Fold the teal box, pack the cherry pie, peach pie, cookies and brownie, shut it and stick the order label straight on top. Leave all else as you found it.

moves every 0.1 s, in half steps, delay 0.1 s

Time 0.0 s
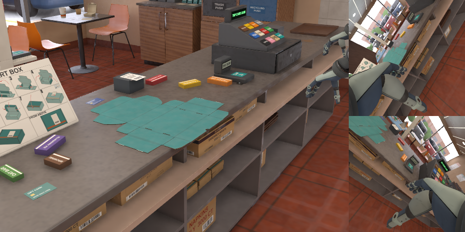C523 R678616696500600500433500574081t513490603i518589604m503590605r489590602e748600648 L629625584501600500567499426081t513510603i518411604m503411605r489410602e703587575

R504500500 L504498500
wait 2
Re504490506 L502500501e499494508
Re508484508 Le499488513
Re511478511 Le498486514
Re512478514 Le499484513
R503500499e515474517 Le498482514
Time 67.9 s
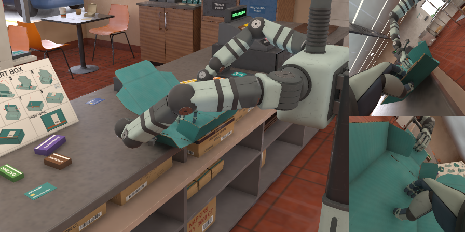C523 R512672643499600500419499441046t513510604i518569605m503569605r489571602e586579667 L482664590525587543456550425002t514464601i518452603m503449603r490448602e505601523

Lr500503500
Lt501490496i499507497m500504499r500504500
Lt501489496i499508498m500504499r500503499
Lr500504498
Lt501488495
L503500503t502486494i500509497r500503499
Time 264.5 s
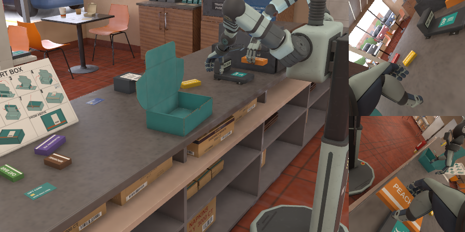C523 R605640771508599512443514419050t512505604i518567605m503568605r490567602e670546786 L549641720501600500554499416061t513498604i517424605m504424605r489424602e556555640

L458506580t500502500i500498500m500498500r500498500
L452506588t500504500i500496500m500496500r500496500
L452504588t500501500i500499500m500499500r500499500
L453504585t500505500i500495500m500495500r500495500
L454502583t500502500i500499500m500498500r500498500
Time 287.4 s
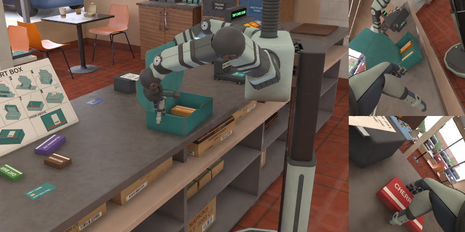C523 R471671789500600500421500561079t513494604i518585605m504586605r489586602e543590738 L486640582500600500486500401081t513509603i518415605m503413606r490412602e537562527

Rt500506500r500495500
Rt500506500i500497500m500495500r500495500
Rt500506500i500496500m500495500r500495500
Rt500507500m500495500r500495500
Rt500506500i500497500m500495500r500495500
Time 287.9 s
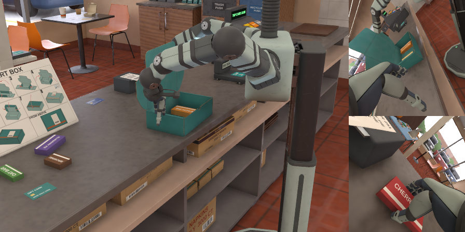C523 R471671789500600500421500561064t513502604i517579606m504579605r489579602e543590738 L486640582500600500486500401081t513509603i518415605m503413606r490412602e537562527

Rt500506500i500496500m500495500r500495500
Rt500505500m500495500r500495500
Rt500505500i500496500m500495500r500495500
Rt500499500i500496500m499500500r501500500
Rm500501500r500501500
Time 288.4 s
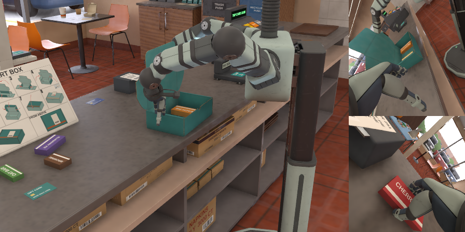C523 R471671789500600500421500561053t513508604i517574606m504573605r489572602e543590738 L486640582500600500486500401081t513509603i518415605m503413606r490412602e537562527

Rt499501500i500501500m500499500r500499500
Rt500509500i500498500m500497500r500499500
Rt500516499i500494500m500495500r500498500
Rt501519498i500491500m500494499r500497500
hold
Ri500490500m500493499
Ri500490499r500497500
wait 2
R503452499
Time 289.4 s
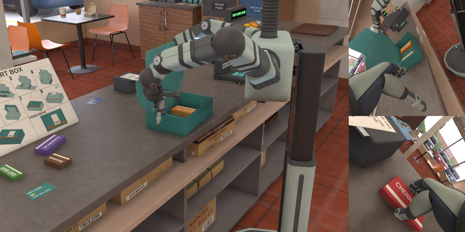C523 R471671789500600500421500561050t513509605i517572605m503572605r489572602e543590738 L486640582500600500486500401081t513509603i518415605m503413606r490412602e537562527

R506408496500498500500
R524390484499488502500
R550408469500478500500
R568428457500466500500
R575446451500458500500
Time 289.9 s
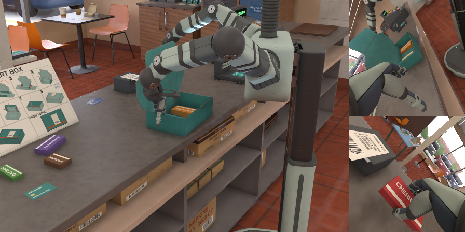C523 R477650786500600500415500552050t513509605i517572605m503572605r489571602e551572739 L486641581500600500486500401081t513509603i518415605m503413606r490412602e537562527

R576468448498450499500e587452521
R575484445498444499500e578468520
R576492443498440499500
R576490443498438499500
R578490444498438499500
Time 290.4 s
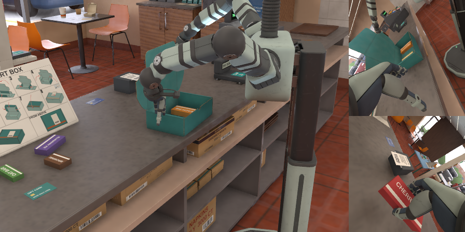C523 R497644772500600500400500507050t514509605i517572605m503572605r489571602e572558743 L486640582500600500486500401081t513509603i518415605m503413606r490412602e537562528

R578490444500440500500
R577490441500440500500e533478490
R575490441500440500500t499518497i500491500r501497500e508472477
R568492431498440499500e478464465
R561494417498440499500e456464455
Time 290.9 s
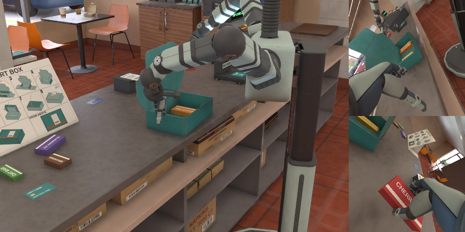C523 R516642758499600500411500455050t513509605i517572605m503572605r490571602e583552741 L486640582500600500486500401081t513509603i518415605m503413606r490412602e537562528

R555496410498440499500e454468455
R554496408500438500500
R556494409500438500500
R557494411500440500500
R555496410500440500500
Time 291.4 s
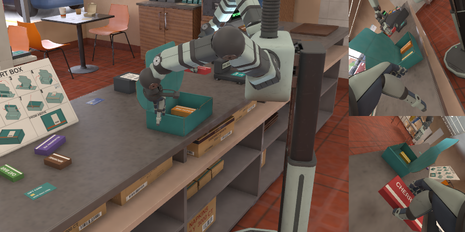C523 R530641735499600500447500415050t513510604i517572606m503572605r490572602e575543729 L486641581500600500486500401081t513509603i518415605m503413606r490412602e537562528

R550496417498444499500
R533498447499464497500
R513498479
hold
hold
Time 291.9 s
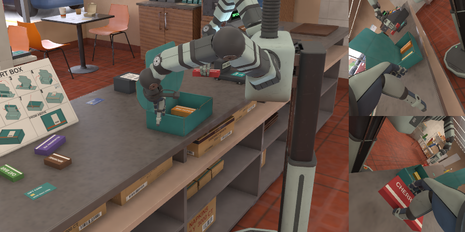C523 R538641720500600500477500403050t513510604i517572606m503572605r490572602e569538719 L486641581500600500486500401081t513509603i518415605m503413606r490412602e537562528

hold
hold
R502498501
R502500501
hold
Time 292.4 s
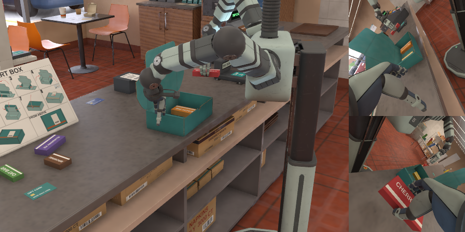C523 R538641721500600500477500403050t513510604i517572606m503572605r490572602e569538719 L486641581500600500486500401081t513509603i518415605m503413606r490412602e537562528

hold
hold
B500502499
B500507496
B501516491
B501525486
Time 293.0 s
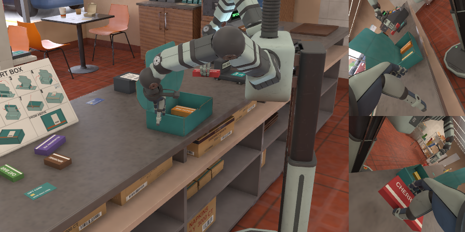C523 R539641721500600500476500403050t513510604i517572606m503572605r490572602e569538719 L486640581500600500486500401081t513509603i518415605m503413606r490412602e536562527

B502533481
B502540477
B503547473
B503553470
B504557467
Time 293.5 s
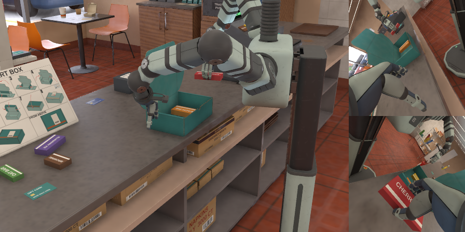C523 R541641707500600500469500405050t513510604i517572606m503572605r490572602e571538703 L478640572500600500479500402081t513509603i518415605m503413606r490412602e525562514

R501498498 B504561464
Rt501518497m501494499r499497500 B504564462
B504566462
B505567462
B505567462
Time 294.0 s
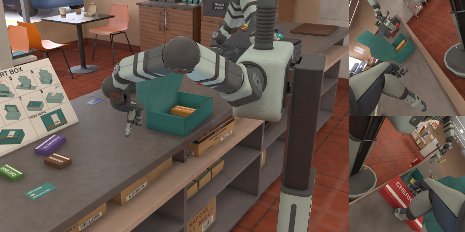C523 R542641683500600500457500410050t513510604i517572606m504572605r489572602e572538675 L463640558500600500466500406081t513509603i518415605m503413606r490412602e501562494

B505565462
B504562464
B504558466
B503553469
B503548472
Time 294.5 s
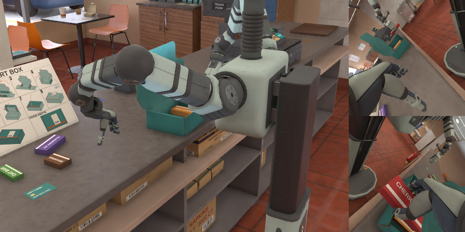C523 R540641658501600500445500416050t514510604i518572606m504572605r489571602e569538647 L444641544500600500454500411081t513509603i518415605m503413606r490412602e474562477

B502541476
Rt499517498 B502534481
B501526485
B501518490
B500509494
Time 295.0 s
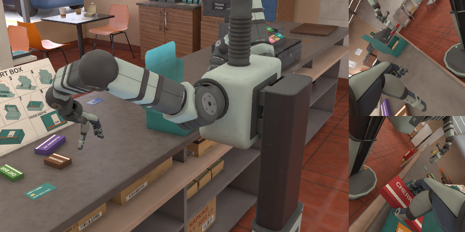C523 R537641643501600500439500421050t513509604i517572606m504572605r489571602e565538630 L432641538500600500447500415081t513509603i518415605m503413606r490412602e457562468

hold
hold
hold
hold
hold
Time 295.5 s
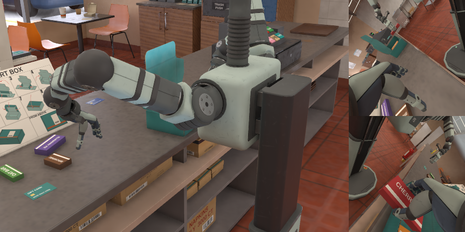C523 R538641642500600500438500422050t513509604i518572606m504572605r489571602e565538628 L432640538500600500446500416081t513509603i518415605m503413606r490412602e455562467

L462504523t500501500i500497499m500498500r500498500
L426506551t500502500i500496499
L409510570m500498500r500498500
L409510572
L410510568
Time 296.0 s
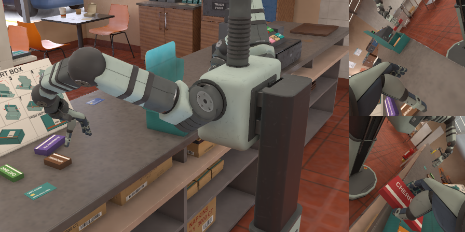C523 R537641642500600500438500422050t513509604i518572606m504572605r489571602e565538628 L419642546500600500446500416081t513510603i518412605m503411606r490410602e448563481

L415512562
L422534556
L434552548
L460542527
L485516509
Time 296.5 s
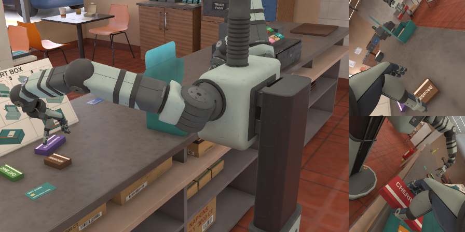C523 R537641642500600500438500422050t513509604i518572606m504572605r489571602e565538628 L397650563501600500446500416081t513511603i518411604m503411606r490410602e439579506

L501498498
hold
Rm500495499r501497499
L501506498t500498501i500502501m500502500r500503500
L501538498
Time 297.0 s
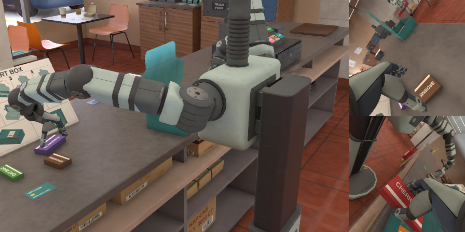C523 R538641642500600500438500422050t513509604i518572606m504572605r489571602e565538628 L395652564500600500446500416081t513511603i518411604m503411606r490410602e439581508

L503570497t500496501i500504501m500501499r500502500
L506576496t500498500i500501500r500502500
L503564497t500494502i500502501m500501500
L503554497t500499500i500498499m500502500
L504546500t500498501
